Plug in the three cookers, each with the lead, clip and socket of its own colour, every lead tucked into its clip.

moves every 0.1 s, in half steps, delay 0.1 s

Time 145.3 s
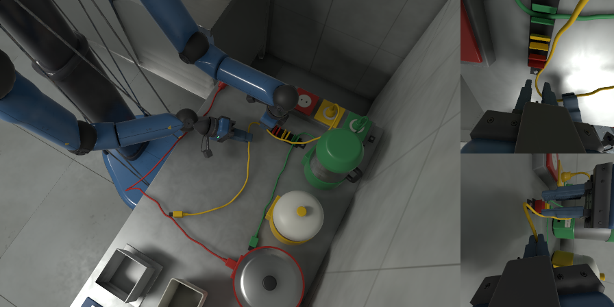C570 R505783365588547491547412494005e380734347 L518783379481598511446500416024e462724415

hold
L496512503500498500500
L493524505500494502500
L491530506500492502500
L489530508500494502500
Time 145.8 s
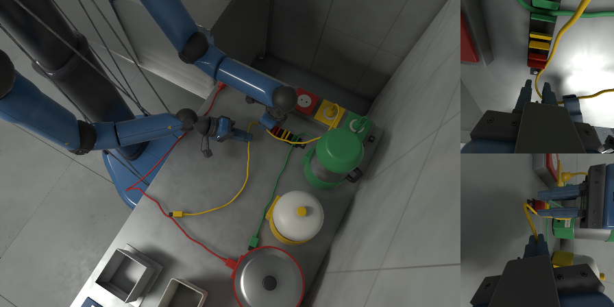C570 R505783365588547491546412494005e380734347 L517786379481597511448500415024e461725416

L489528508500494500500
L491524506500494500500
L494514503
hold
L500500500
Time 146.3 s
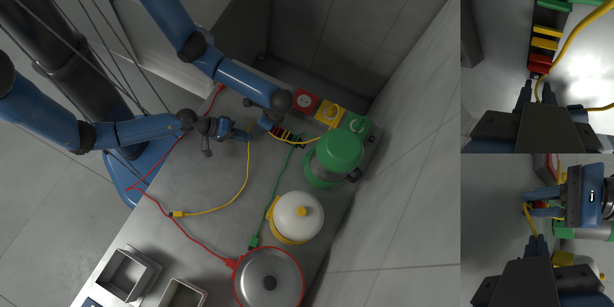C570 R505783365588547491546412494005e380734347 L515792381479597511452499412024e460725417

L500500500500500500497
hold
hold
hold
L500500500500500500497
hold
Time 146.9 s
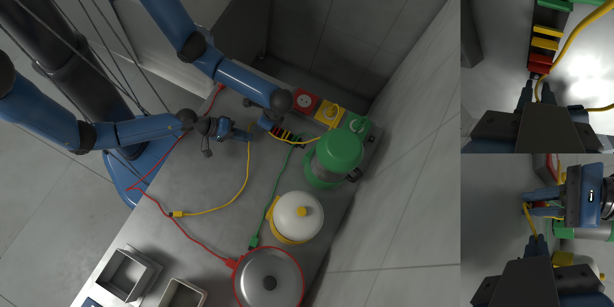C570 R505783365588547491546412494005e380734347 L515792381479597511452499412018e460725417

L500498500500500500497
hold
L498500500500500500497
hold
L500500500500500500497
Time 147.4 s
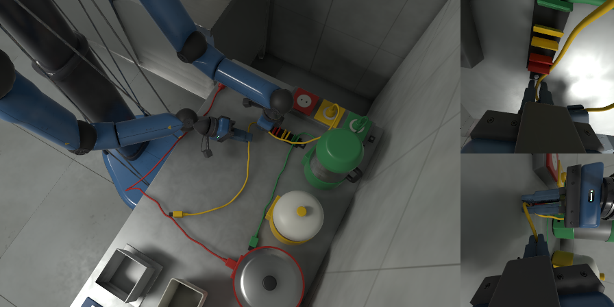C570 R505783365588547491546412494005e380734347 L514792381479597511452499412012e460726417

hold
L500498500500500500497
hold
hold
hold
R508500499500502502500 L508474501502490498500
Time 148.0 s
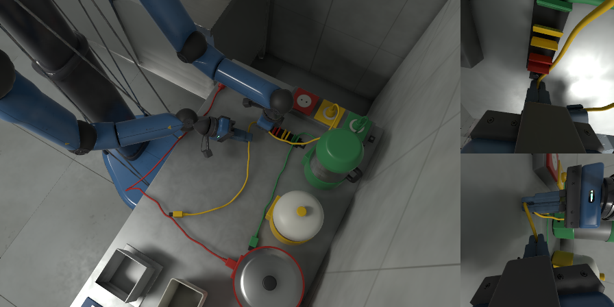C570 R505783365588547491546412494005e380734347 L515792381479597511452499412005e460725417

R515500495501506504500 L514452500501478496508
R517500495501508506500 L518460499501474496500
R515500495501508508500 L518480499501472496500
R521500494503510508500 L524490498501466496500
R527500493503512508500 L528494497501458494500
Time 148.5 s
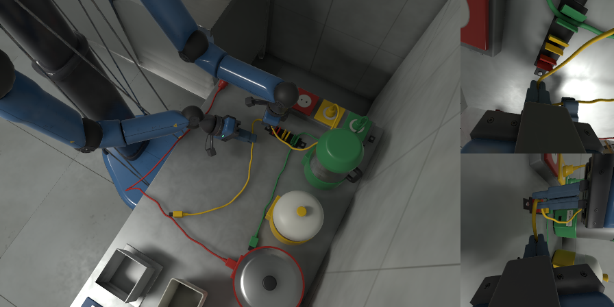C570 R509783364585551486550414491005e384733349 L519784381481598508472502404005e461725417

R531500493504514510500 L530498497501454492500
R529500491502514510500 L530500499501454492500
R527500491502512510500 L528500499501456494500
R527498491504512510500 L530498499501456494500
R529498491504514510500 L530498499501454492500
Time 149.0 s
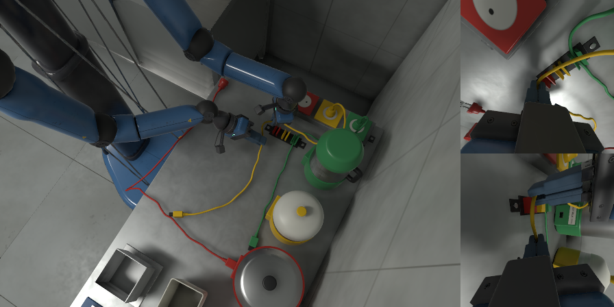C570 R517784361578559478556419482005e395731352 L527784380485599502514504401005e465723417

R529500491502514510500 L530500499503454491500
R527500491502512510500 L530500499503454491500
R527500489504512510500 L531500501501454492500
R529502489503514508500 L531502501501454492500
R527504489503514508500 L531502501501456494500
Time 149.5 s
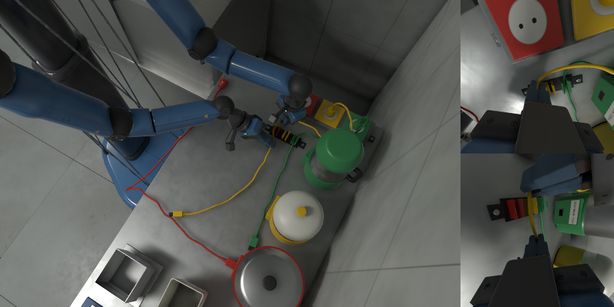C570 R526784358568566469560425471005e411725356 L537784380494600499559503419005e469721417

R521504492501510508500 L525504502501466496500
R515506493501506506500 L518506501501474496500
R513508494501506506500 L514506502501478496500
R511506494503506504500 L513504502501480496500
R506504497500504502500 L509502503499488496500
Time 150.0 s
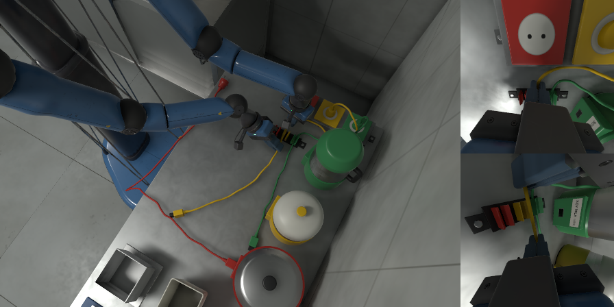C570 R531786356562571466561429465005e420720357 L542786381498600499578501437006e472719416

L504500501500496498500
hold
hold
R498506498 L498508502
R498514498 L498518502
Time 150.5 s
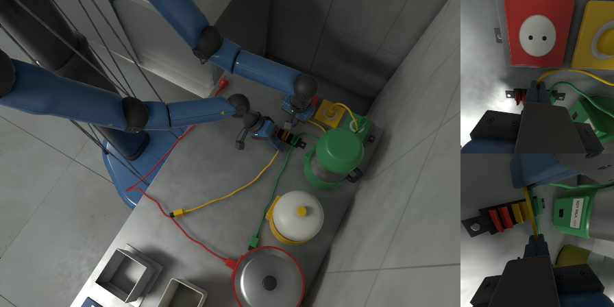C570 R531786356562571465561429465005e421719358 L542786381499600498579500439006e472719416

R498518498 L500524502
R498518498 L500524502
R498518498 L500520502
R498514498 L500516502
R498508498 L500510502
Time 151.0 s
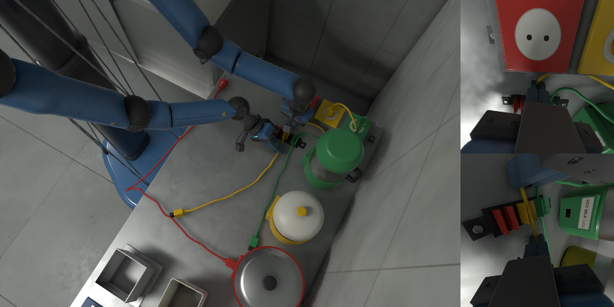C570 R531791356562571465561429465005e423718358 L542792381498600498579500439006e472719416

R498504498500500500512
R500502498
R502500498
R504498499
R500502502
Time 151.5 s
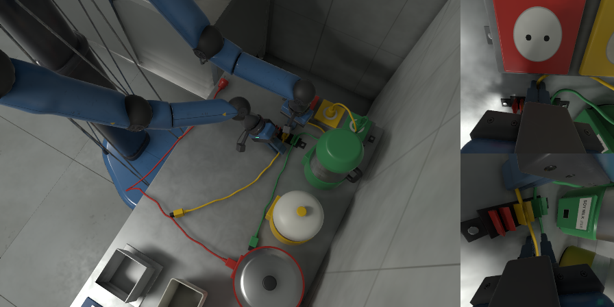C570 R532790356562570465561429465017e424717358 L542793381499600498579500438006e473719416

hold
R498502502
R489502506 L500500500500502500500
R478502512 L502498500500508500500
R468500516 L504498497500518500500
R460496517500500502503 L503498495500528500500
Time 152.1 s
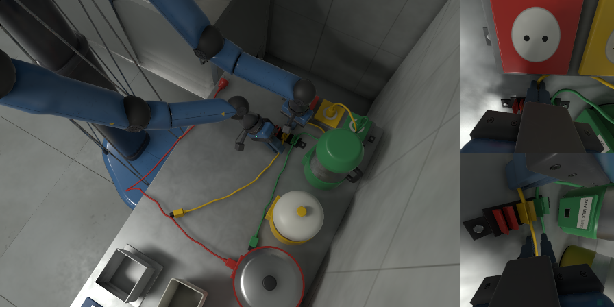C570 R529790357562570465561429465017e420720358 L543793381498600498576500435006e473718416

R458488515 L503498495500534500500
R459478511500500500507 L505498495500534500500
R461470507 L505500493500534500500
R466466506 L505498493500536498500
R480478503 L505498495500536498500
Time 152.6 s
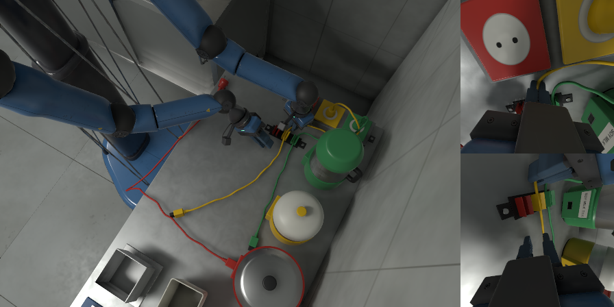C570 R519785360561571465562429465024e409726357 L544793379498600499555500416006e475717414

L503500495500532500500
L504500497500520500500
hold
hold
hold
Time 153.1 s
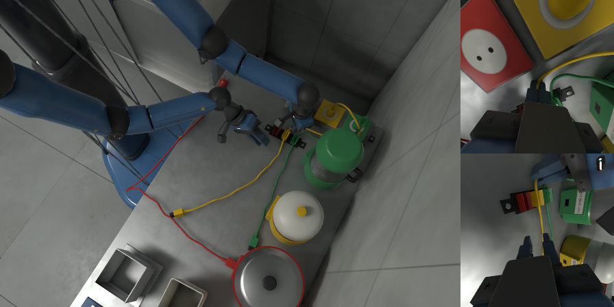C570 R517783360561571465562429465024e406727356 L545793378498600499534500406006e476716413

hold
hold
L498500500500500500518
hold
hold
hold
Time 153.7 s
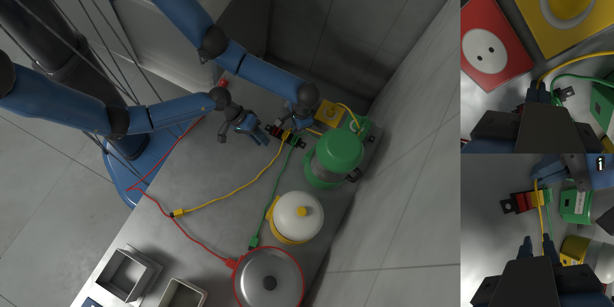C570 R517783360561571465562429465024e406727356 L545793378498600499534500406010e476716414

hold
hold
hold
hold
L500494500
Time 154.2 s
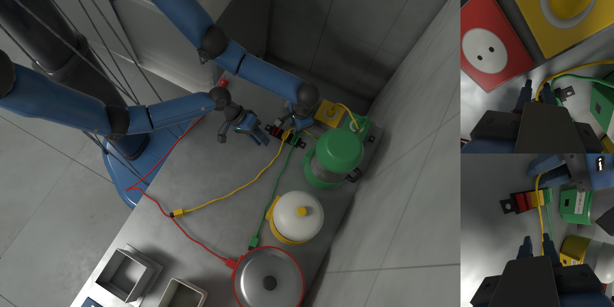C570 R516783360561571465562429465024e406727356 L545793378498600499534500406024e476716414

L502484498
L501470496500500500506
L498454498
L492446503
L489446508
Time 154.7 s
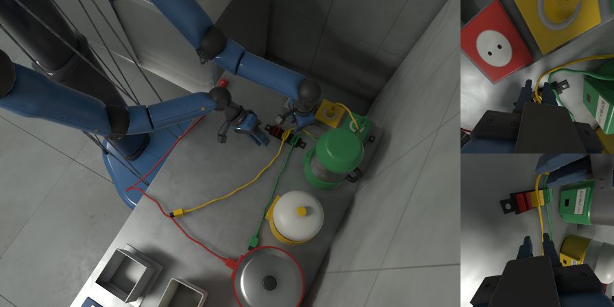C570 R517783360561571465562429465024e406727356 L545785378499600499534500406024e475717414

L490456510
hold
L498496502
hold
hold
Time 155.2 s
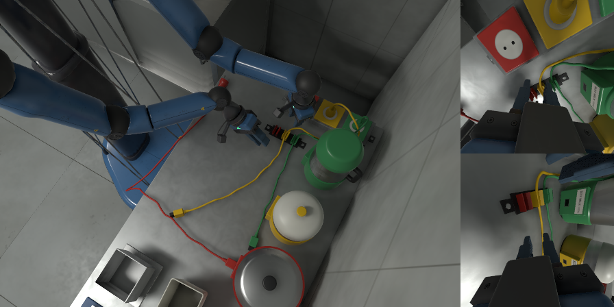C570 R516783360561571465562429465024e406727356 L543778379498600499534500406030e472719416

hold
hold
R490488488508496501500 L497500496500508498500
R479478475518492501500 L497502494499518496503
R469470463525488502500 L494502491501526494500
R462464456529486503503 L492502489501530492505
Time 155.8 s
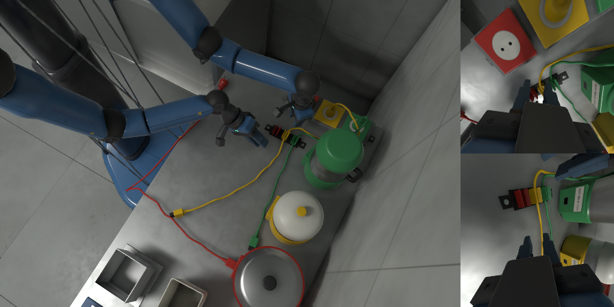C570 R514781358562573471563432462024e401729353 L543778379500600499528499404030e472719415

R459464450533484502500 L490504490498532490500
R461466450531484503504 L490504492498534490507
R466472457525488502500 L492504491498534490500
R476482470518492501500 L494504491498534490500
R487490484511494502500 L494504491499534492500
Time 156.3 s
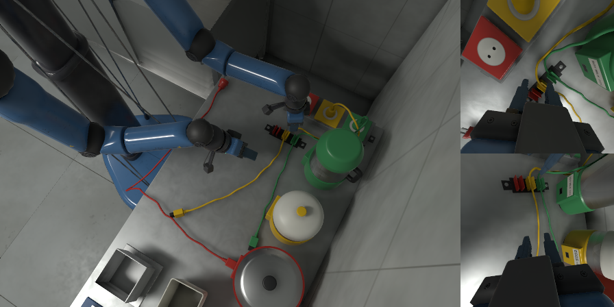C570 R504771345562579501570445454028e388733345 L541779376508600497497497400037e466722416

R497496496504498501500 L492504489501534492503
L492502489500532490500
L490502490498532490500
R498500500 L492504489499532492500
L492506489499530492500
